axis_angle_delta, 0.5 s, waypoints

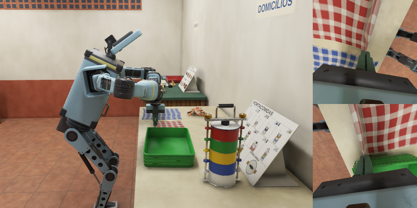R 390 -299 82, 0 1 -100, 100 -3 0, 2. L 398 -34 82, 0 -1 -100, -100 3 0, 2. Base. Camera 264 -1730 580, 9 96 -25, 100 -9 0

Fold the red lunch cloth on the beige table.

right position: 6.2 -0.3 1.3; gripper: 0.0
left position: 6.1 -0.4 1.4; rotation: 0.34 -0.80 0.49 0.1; gripper: 0.0
base: 0.0 0.0 0.0
